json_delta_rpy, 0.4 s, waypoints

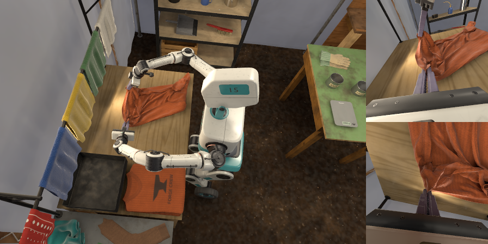R 665 -222 914, 45 4 -89, -18 98 -4, 3. L 615 18 873, 18 -85 -50, -98 -16 -9, 5. Base. Camera 203 672 2304, 3 -46 -89, -98 -18 6

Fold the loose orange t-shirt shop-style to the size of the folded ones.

{"right": {"position": {"x": -7.1, "y": -38.2, "z": 12.7}, "rotation": {"roll": -0.2, "pitch": 1.5, "yaw": -3.2}}, "left": {"position": {"x": 0.4, "y": 0.7, "z": -0.3}, "grip": 0.05}, "base": {"forward": -0.3, "left": 0.0, "turn_left": 0.0}}
